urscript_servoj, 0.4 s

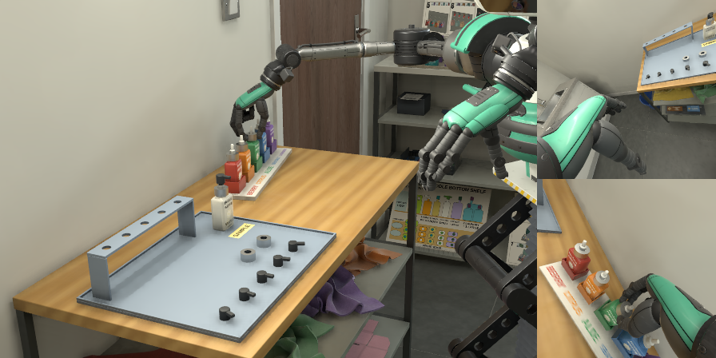R joints 78 78 -71 85 79 -53 11, 571 -482 106, 0 -1 -100, 100 -3 0, 22, tips 14 27 124, 24 63 126, 6 65 125, -9 40 60, -21 39 54. L joints 1 70 47 133 80 -101 28, 370 364 274, 0 0 -100, -100 0 0, 96, tips 15 12 123, 21 -106 124, 4 -106 125, -13 -107 122, -28 -104 102. Torso joints 230. Base. Camera 797 1287 636, -14 -93 -34, -99 16 -3
servoj([1.3662, 1.3591, -1.2342, 1.4866, 1.3791, -0.9297, 0.1885]) # right
rq_move(197) # right
set_thumb([0.014, 0.027, 0.124]) # right
set_index([0.024, 0.063, 0.126]) # right
set_middle([0.006, 0.065, 0.125]) # right
set_ring([-0.009, 0.040, 0.060]) # right
set_little([-0.021, 0.039, 0.054]) # right
servoj([0.0233, 1.2134, 0.8211, 2.3243, 1.4002, -1.7624, 0.4810]) # left
rq_move(0) # left
set_thumb([0.015, 0.012, 0.123]) # left
set_index([0.021, -0.106, 0.124]) # left
set_middle([0.004, -0.106, 0.125]) # left
set_ring([-0.013, -0.107, 0.122]) # left
set_little([-0.028, -0.104, 0.102]) # left
set_torso([0.230])
set_base([0.000, 0.000, 0.0000])

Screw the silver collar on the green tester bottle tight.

servoj([1.4474, 1.2358, -1.3162, 1.5632, 0.8815, -1.3377, 1.2340]) # right
rq_move(237) # right
set_thumb([0.017, 0.040, 0.121]) # right
set_index([0.022, 0.055, 0.123]) # right
set_middle([0.006, 0.059, 0.123]) # right
set_ring([-0.010, 0.041, 0.057]) # right
set_little([-0.021, 0.040, 0.052]) # right
servoj([0.0230, 1.2133, 0.8206, 2.3245, 1.3993, -1.7617, 0.4808]) # left
